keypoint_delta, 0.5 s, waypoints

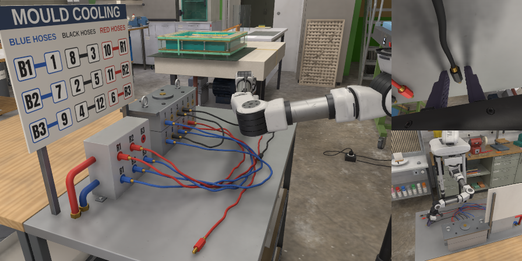R 212 473 1288, 12 87 48, -97 0 25, 26. Base. Camera 489, -1 38 92, 100 2 0

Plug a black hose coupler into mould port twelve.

R500495501475501504525501491 B500500500
